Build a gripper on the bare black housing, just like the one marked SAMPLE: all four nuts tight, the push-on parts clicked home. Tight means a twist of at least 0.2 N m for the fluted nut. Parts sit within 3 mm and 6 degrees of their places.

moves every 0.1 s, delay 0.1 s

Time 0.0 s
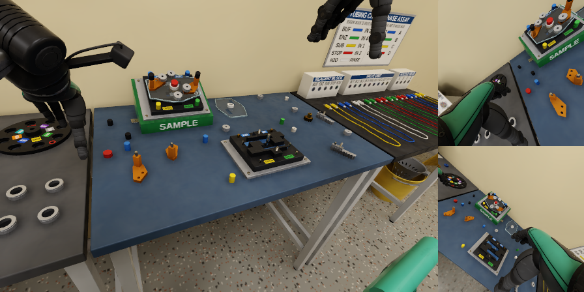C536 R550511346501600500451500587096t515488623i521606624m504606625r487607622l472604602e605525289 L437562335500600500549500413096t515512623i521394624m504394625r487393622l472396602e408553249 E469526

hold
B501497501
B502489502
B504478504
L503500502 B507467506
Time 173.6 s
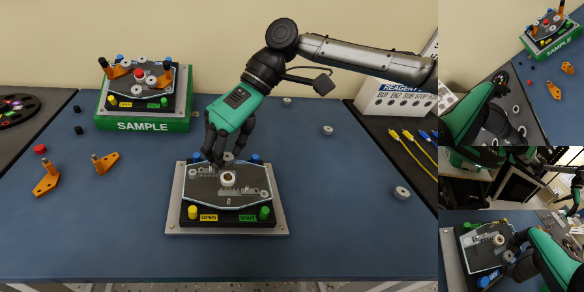C543 R505575321498600498420497440030t515524624i524569625m506569625r490540566l479539560e593527294 L387553302500600500509500400096t515512623i521394624m504394625r487393622l472396602e371535200 E484532

R500499499500504500500
R500500500500508500500t500499500i500501500m500499500
R501500500500518500500t501512497i499495498m500494497r500500499l500500499e514496489
R501500500500529500500t502522493i498490497m499490496r500500497l501500497
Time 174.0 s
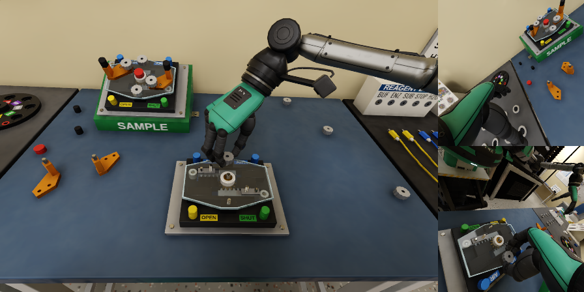C543 R505575321498600498417497445023t515527624i524565625m506565625r490540566l479539560e594527293 L387553302500600500509500400096t515512623i521394624m504394625r487393622l472396602e371535200 E484532

R501499499500541500500t503522493m499489496
R501499499500550500500t503522492i498488496m499488495r500500497l501500497
R500499499501551501500m500489495r500500497l500500498
R500499499501548501500t503522492i498486496m500487495r500500497l500500498e516495482
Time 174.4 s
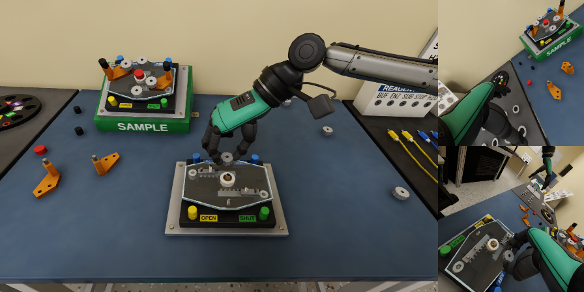C543 R505575321498600499400498495018t515531623i523565625m505564625r490540563l479539557e603526285 L387554302501600500509500400096t515512623i521394624m504394625r487393622l472396602e371535200 E484532

R500499499501546501500t503520493i499488497m500489496r500500497l500500498
R500499499500546500500t502518494i499489497m500490496r500500497l500501498
R499499499500547500500t502515495i499492497m500492497l500501498
R499500499500548500500t501511497i499494498m500494498r500501498l500501498
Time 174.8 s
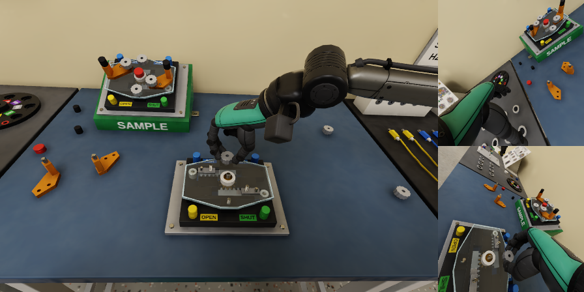C543 R505575321498600501418498557018t515531623i524564625m506564625r491540559l479540554e608523279 L387553302500600500509500400096t515512623i521394624m504394625r487393622l472396602e371535200 E484532

R499499499500553500500t501508498i499495499m500495499l500501498
R498499499500558500500r499501499
R498499500500562500500t502507498r499501499l500501499e442482539
R498499500500563499500i499496499
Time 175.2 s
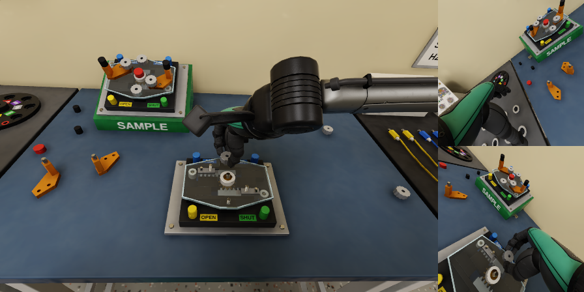C543 R505575320498600502477498597019t514530624i524564625m506564626r490541557l478541552e598520289 L387553302500600500509500400096t515512623i521394624m504394625r487393622l472396602e371535200 E484532

R499500499500563498500t503506499i499497499m500496498r500501499e432478529
R499500499499563498500r500502499e432463515 Le500502500
R499499500499564498500e434451502
R499499500499564498500t502509498i499496499m500495499e439453493
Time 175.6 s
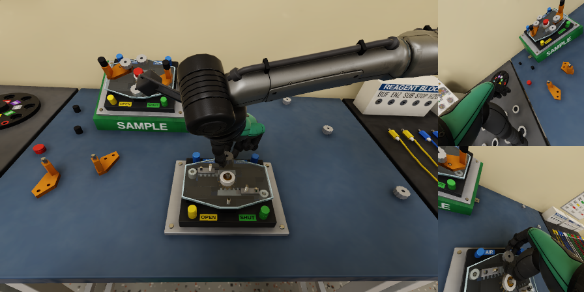C543 R505575321501600502560498580019t514529624i524564625m506564625r490542556l478542551e573510300 L387553302500600500509500400096t515512623i521394624m504394625r487393622l472396602e371535200 E484532

R500499500500564499500t502511497i499495498m500495498e447465490
R500498500500559500500t502512497i499494498m500494498e458475489
R499498500499537500500t502511497i499495499
R499498500499515500500t503512497e489495497
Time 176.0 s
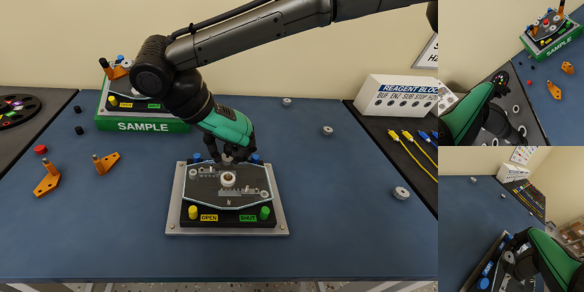C543 R506576321503600502600496505019t514529624i524563625m506563625r490543556l478542551e552495297 L387554302500600500509500400096t515512623i521394624m504394625r487393622l472396602e371535200 E484532

hold
hold
R500499500499498500500t502507499i500496499m500496499
R500499500499494500500t500502500i500499500m500499500
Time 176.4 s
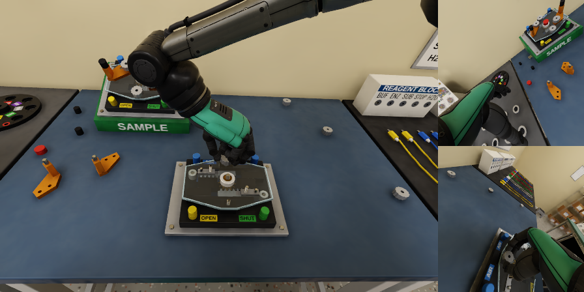C543 R505576322504600501600496491019t514529624i523564625m506563625r490543556l478542551e549494297 L387554302500600500509500400096t515512623i521394624m504394625r487393622l472396602e371535200 E484532

R500499499500481500500t500499500i500501500m500501500
R499500499500466500500t500499500m500501500
R499500499500452500500t499498500i500502500m500502500e518488492
R500500499500443500500t499498500i500502500m500502500
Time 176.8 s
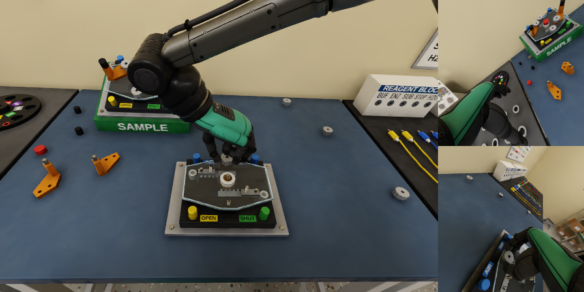C543 R505575321503600501598496517023t515527624i524565626m506565626r490543556l478542551e552492296 L387554302501600500509500400096t515512623i521394624m504394625r487393622l472396602e371535200 E484532

R501499498500438500500t500497499i500503499m500503499
R501500498500437500500e556506492
R501500499500437500500t500499500i500502500m500502500r500499501l500499501e568522493
R501500499500437500500r500500503l500500503e576539491
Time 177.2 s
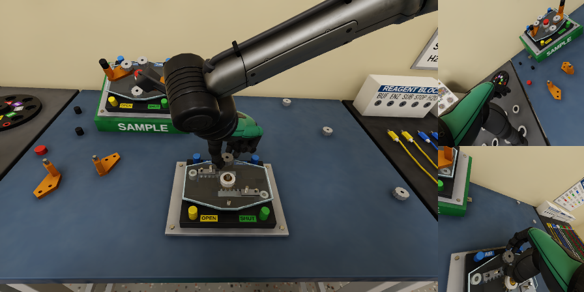C543 R505576321502600502553497585028t514525624i524568625m506568625r490543556l478542551e568490292 L387554302501600500509500400096t515512623i521394624m504394625r487393622l472396602e371535200 E484532

R502500500500439500500t501500500r500499504l500499504
R503500500500441501500t501500500r500497505
R502500500500445501500m501500500r500498506l501498505
R501500501500451501500l501498503
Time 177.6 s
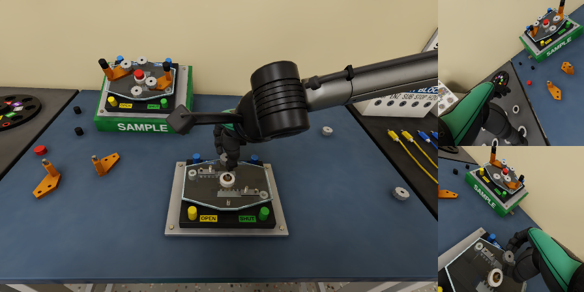C543 R505576321500600502469498595029t515525624i524569625m506569626r490541560l478541555e595505285 L387554302501600500509500400096t515512623i521394624m504394625r487393622l472396602e370535200 E484532

R501500501500455501500r500501503l501499503
R501500502499457501500r500500502
R501500502499458501500l500500501e508524500
R501500502499458501500l500500501e501528508
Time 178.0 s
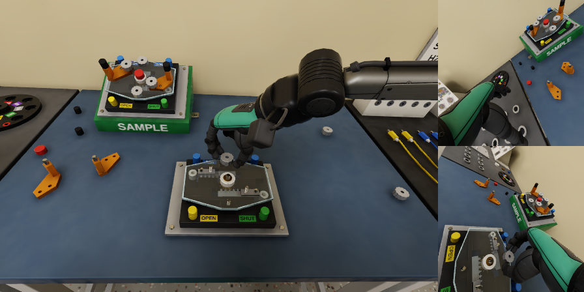C543 R505575321499600502417498555029t515524624i524569625m507569626r490541565l479539559e606514279 L387554302501600500509500400096t515512623i521394624m504394625r487393622l472396602e371535200 E484532

R502501502499455500500e494529514 Le500503500
R500500501499452500500
R500500500498447500500
R499501500498442500500
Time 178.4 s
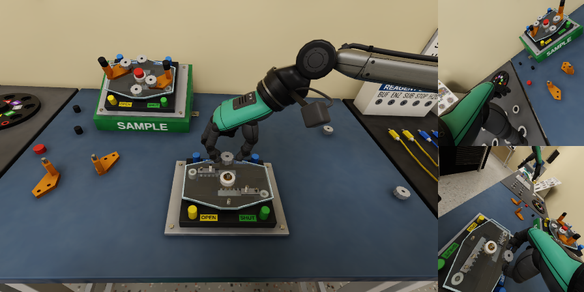C543 R505575321498600501400499496029t515524624i524569625m507569626r490540566l479539560e604523284 L387553302500600501509501400096t515512623i521394624m504394625r487393622l472396602e371535200 E484532

R499500501498453501500
R499499500499476501500
R500499500500493500500
hold
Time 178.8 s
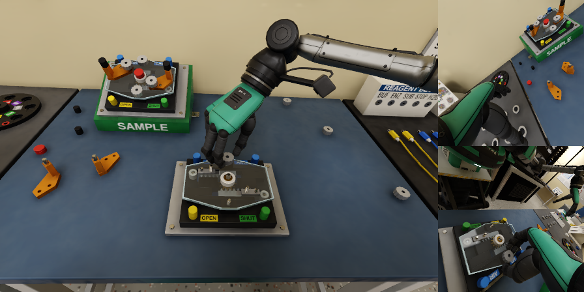C543 R505575321498600498421497439029t515524624i524569625m507569626r490540566l479539560e593526293 L387554302501600500509500400096t515512623i521394624m504394625r487393622l472396602e371535200 E484532

Rt500499500m500499500
R500500500499501500500t500504500i500495500m500495500
R500500500499502500500
R500500500500504500500
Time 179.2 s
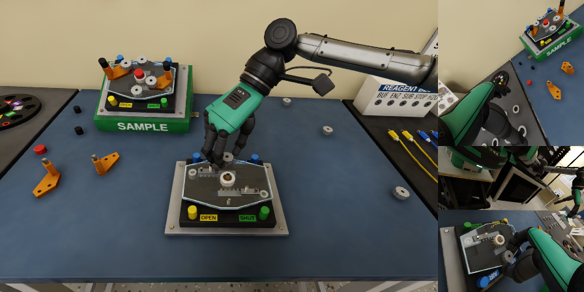C543 R505575321498600498421497439028t515525624i524568625m507568626r490540566l479539560e592526294 L387554302500600500509500400096t515512623i521394624m504394625r487393622l472396602e371536200 E484532

R500500499500506500500t500499500i500499500
R501500499500514500500t501511497i499494498m499493497r500500498l500500499
R501500500500524500500t502522493i498489497m499488495r500500497l501500497
R501500500501537500500t502518494i499492497m499491496e526495478
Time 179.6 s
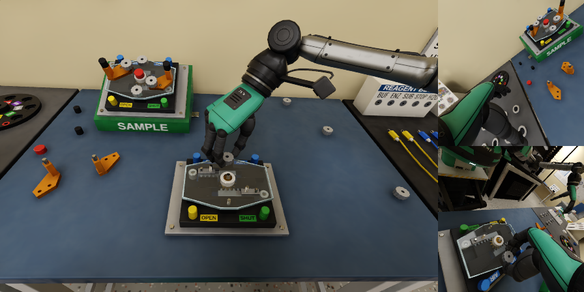C543 R505575321498600498415497447021t515528624i524564625m506564625r490540566l478539559e595526292 L387554302501600500509500400096t515512623i521394624m504394625r487393622l472396602e371535200 E484532

R501499499501547500500t502518494i499491497m500491496r500500497l501501497
R501499499500551500500t502517495r500500497
R500499499500549501500t502518494i498490497m500490496l500500498
R500499499500547500500t503517495r500500497l500500498
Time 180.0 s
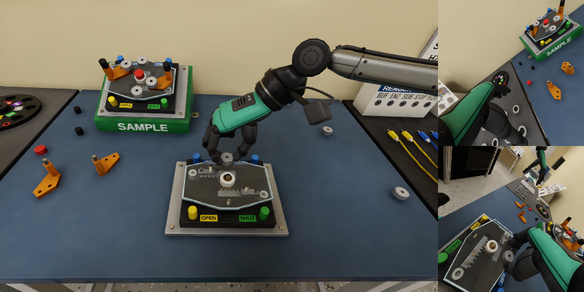C543 R505576321498600500400498505018t514531623i524564625m506564625r490540562l479540556e605525283 L387554302501600500509500400096t515512623i521394624m504394625r487393622l472396602e371536200 E484532

R500499499501546500500t503515495i498491497m499491496l500500498
R500499499501546500500t503514496i498492498m500492497r500501497l500501498
R500499499501547500500t502512496i498493498m500493497l500501498
R499499499500550500500t502511497r500501498l500501498e476487522
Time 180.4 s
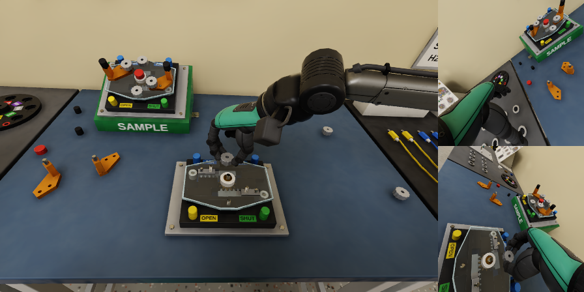C543 R505576321498600501423498564018t515530623i524564625m506564625r490540559l479540553e607523280 L387554302501600500509500400096t515512623i521394624m504394625r487393622l472396602e371536200 E484532

R499499500500554500500i499493498r500501498 Le500498500
R499499500500558499500l500501499
R499499500501562499500t502513497i499492498r499501499 L499499500500500500500
R499499500501564499500e435485534
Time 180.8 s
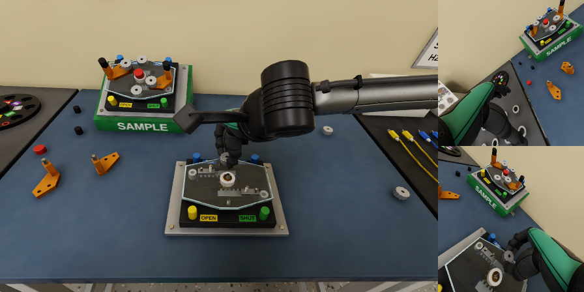C543 R505576321498600502487498599019t515530624i524564625m506564625r490542556l478541551e595517290 L387554302500600500509500400096t515512623i521394624m504394625r487393622l472396602e371535200 E484532

R498499499500564498500e433476524 L500500500e500499501
R499499499499563498500e433461510
R499499500499563498500t502511496i499494498m500494498r500501500e437454498
R500499500499564498500t502510497i499495498m500495498e442456490
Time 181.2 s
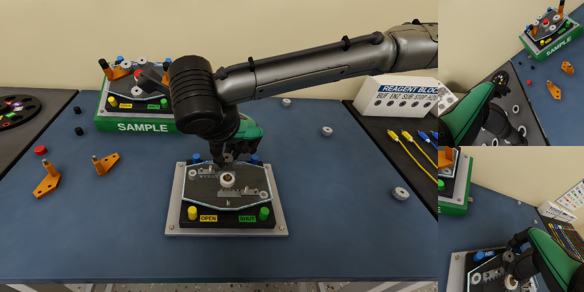C543 R505576321501600502569498573019t514530624i524564625m506564625r490542556l478542551e570508300 L387554302500600500509500400096t515512623i521394624m504394625r487393622l472396602e371535200 E484532

R500499500500564499500t502509498m500495499e450469489
R500498500500548499500t503511497m500494498e467483492
R500498500500524500500t503515495i499492498m499492497
hold
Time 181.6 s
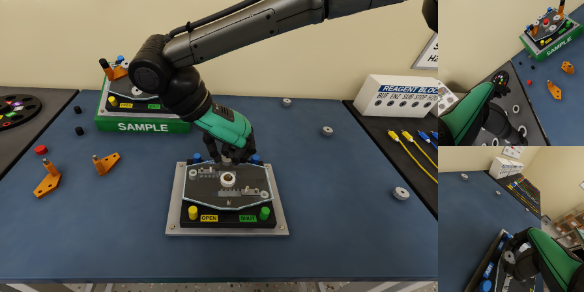C543 R505576321504600501600496498019t514529624i524564625m506564625r490543556l478542551e551495297 L387554302500600500509500400096t515512623i521394624m504394625r487393622l472396602e371535200 E484532

Rt502516496i498491498m500491497
L500499499
hold
Rt502513496i499493498m500493498
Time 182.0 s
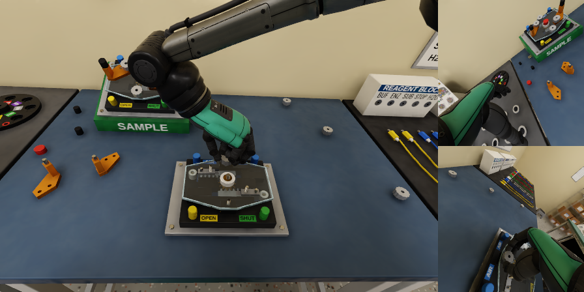C543 R505576321504600501600496493019t515529624i524563625m506563625r490543556l478542551e550495297 L387554302500600500509500400096t515512623i521394624m504394625r487393622l472396602e371535200 E484532

R500498500t502509497i499495498m500495498
R501497500t501506499i499496499m500496499
Rt501504499i499497499m500497499
R500498500r500500501l501499501
Ri500498500m500498499r500500502
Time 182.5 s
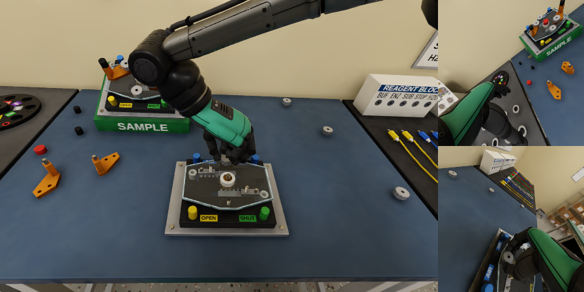C543 R505575321504600501600496493020t515528624i523564625m507564626r490543557l478541551e550495297 L387554302500600500509500400096t515512623i521394624m504394625r487393622l472396602e371535200 E484532

Rt501503499m500499499r500500501
R500499500500498500500t500501500i500499500m500499500r500500499l500501500
R500499500500494500500t500499500i500500499m500501500l500501499
R500499499500483500500t500498500i500501499
R499500499500470500500t500498500i500502500m500502500e508492495
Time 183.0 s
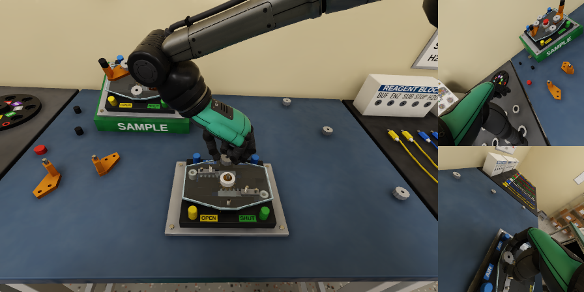C543 R505575322504600501600496499023t515527624i524564625m507565626r490543556l478542551e550494297 L387554302500600500509500400096t515512623i521394624m504394625r487393622l472396602e371535200 E484532

R500500499500455500500t500497500i500503500m500502500
R500500499500443500500i499504500m500503500e527487489
R501499498500438500500i500502500m500503500
R501499498500437499500i500501500m500503499r500498503l500500503e553504492
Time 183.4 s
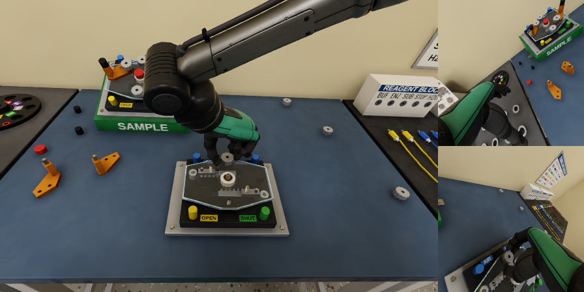C543 R505575321502600502579497562029t515524624i523568625m507568626r490542556l478542551e557490294 L387554302501600500509500400096t515512623i521394624m504394625r487393622l472396602e371535200 E484532

R501500499500437500500m500501499r500498506l500499504e567522494
R502501500500437500500i500501500r500500505l501498506e574533489
R502501500500437501500r500500503l500499503e576545482
R502499500500439501500r500500502
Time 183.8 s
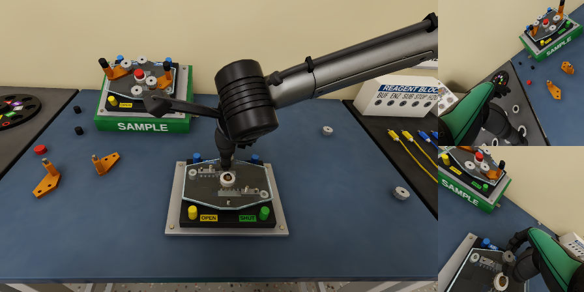C543 R505575321501600502502498600030t515524624i523569625m507570625r490541562l478540556e582496290 L387554302501600500509500400096t515512623i521394624m504394625r487393622l472396602e371535200 E484532

R502499500501445501500r500500502l500500502
R501500500501450501500r500500502
R501500501500454501500r500500502
R501500502499456501500r500500502
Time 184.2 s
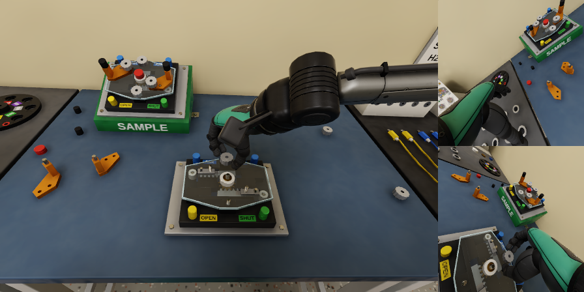C543 R505575321499600502432498573031t515524624i523570625m507570625r490541564l478540558e603511281 L387554302500600500509500400096t515512623i521394624m504394625r487393622l472396602e371535200 E484532

R501500502499458501500l501499501e506520500
R501500502499457501500r500499501e501526508
R502501502499455500500e493528515 Le500503500
R501500501499452500500
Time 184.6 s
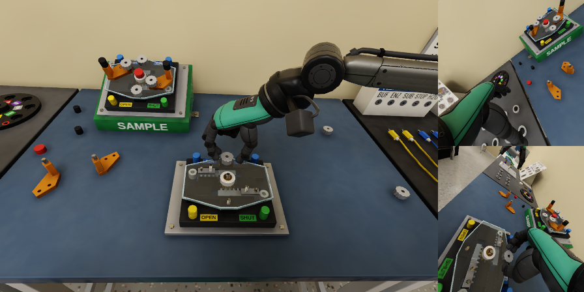C543 R505574321498600501402498520031t515524624i523570625m507570625r490540566l479539559e606519280 L387553302500600500509500400096t515512623i521394624m504394625r487393622l472396602e371534200 E484532

R500499501498447500500
R499500500498443500500
R498500500498458501500
R499500500498480501500
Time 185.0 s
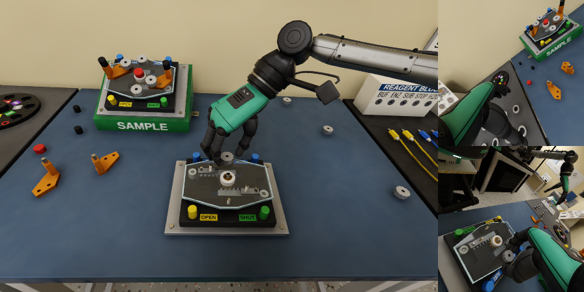C543 R505574321498600499414498449031t515524624i523570625m507570625r490540566l479539559e597524290 L387553302500600500509500400096t515512623i521394624m504394625r487393622l472396602e371535200 E484532

hold
hold
hold
hold
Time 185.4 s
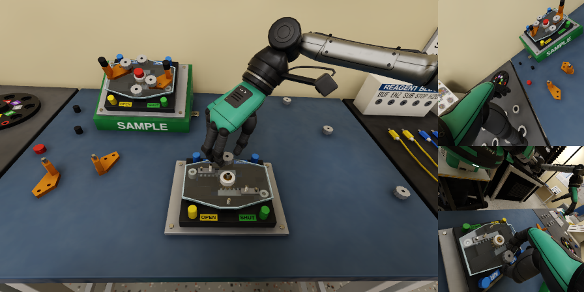C543 R505575321498600498419497442031t515524624i523570625m507570625r490540566l479539559e594525293 L387553302500600500509500400096t515512623i521394624m504394625r487393622l472396602e370535200 E484532

hold
R499501500
hold
hold
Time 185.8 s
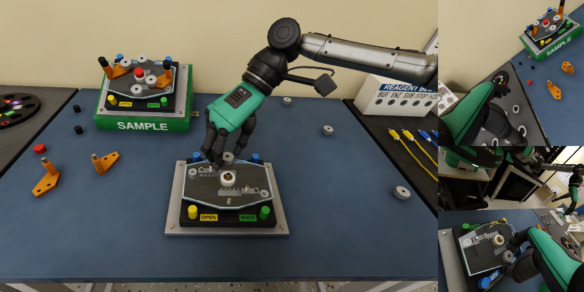C543 R505575321498600498419497442031t515524624i523570625m507570625r490540566l479539559e594525293 L387553302500600500509500400096t515512623i521394624m504394625r487393622l472396602e371535200 E484532

hold
R500500500500501500500t500504500i500496500m500496500
R500500499500502500500t500505500m500495500
R500499499500504500500i500496500m500495500
R500499500500508500500t501503500i500499500m500498500
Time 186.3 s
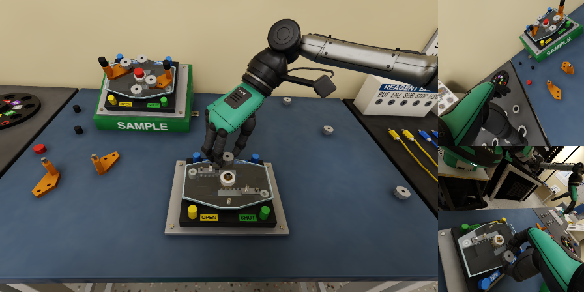C543 R505575321498600498417497444024t515527624i523566625m507566625r490540566l479539559e594525293 L387553302500600500509500400096t515512623i521394624m504394625r487393622l472396602e371535200 E484532

R501499500501515500500t502514496i499494498m499494497r500501498l500500498
R501500500501524500500r500500497
R501500499500537500500t501514496i499493498m499494497r500500497l501500497
R501499499500548500500t502515495i499492498m500493497r500500497e527494474
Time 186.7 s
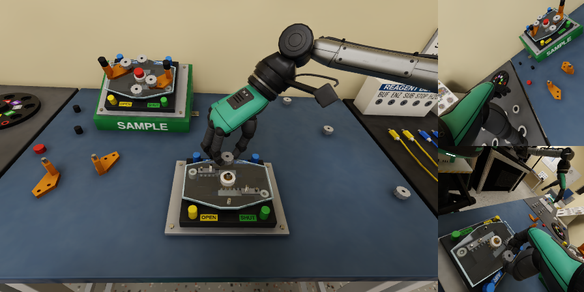C543 R505575321498600499406498467019t515530624i523565625m506564624r490540564l479539558e598525289 L387553302500600500509500400096t515512623i521394624m504394625r487393622l472396602e371535200 E484532

R501499499500551500500t502516495i499491498r500500497l501501498
R500499499501548501500t502518494i499490497m500491497r500500497l500500498
R500499499501546501500t502520493i498488496m500490496r500500497l500500498
R500499499500546500500i498489497l500500498
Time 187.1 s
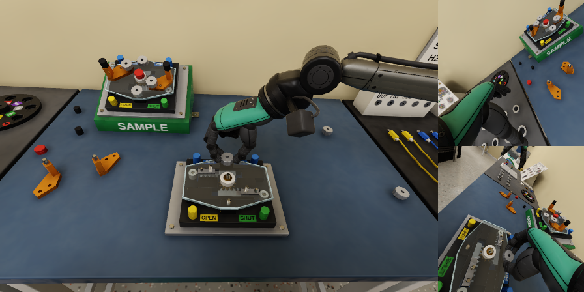C543 R505576321498600501406497534018t514531623i524565625m506564624r490540560l479540555e607524281 L387554302500600500509500400096t515512623i521394624m504394625r487393622l472396602e371535200 E484532

R499499499500547500500t503520493i498488496m500489496r500501497l500501498
R499499499500548500500t503518494i498489497m499490497l500501498
R499499500501552500500t503517495i498490497m499491497
R499499500500556499500t503515495i498491497r499501499l500501499
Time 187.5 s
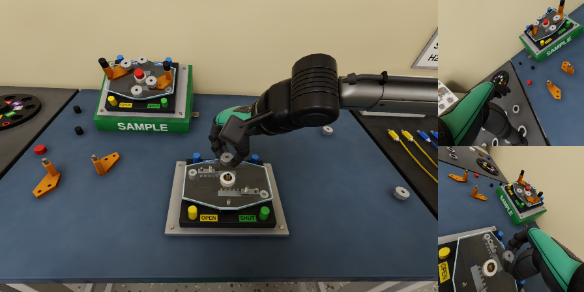C543 R505575321498600501447498585018t514531624i524564625m506564625r490541557l479540552e605522282 L387554302500600500509500400096t515512623i521394624m504394625r487393622l472396602e371535200 E484532

R499499500500560499500t503514496i499492498m500493498l500501499e446480538
R499499500500562499500t502513496i499493498m500494498r500501499
R499499500500563499500t502512497r500501499e433478530
R498500500500564498500t502511497i499494498m500495498r500502499e432466518
